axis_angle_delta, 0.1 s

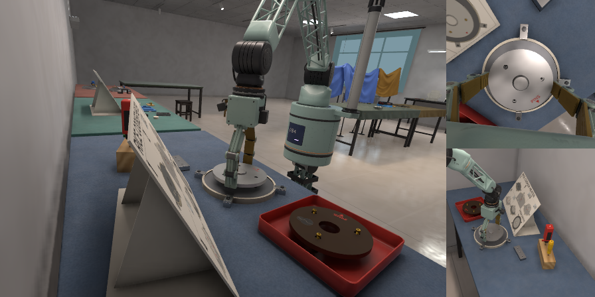R 814 439 36, 0 1 -100, -76 -65 0, 165. Camera 1217 1007 336, -49 -82 -30, -87 49 8

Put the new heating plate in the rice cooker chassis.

rotation: -0.81 0.58 -0.13 0.1; gripper: 17.6
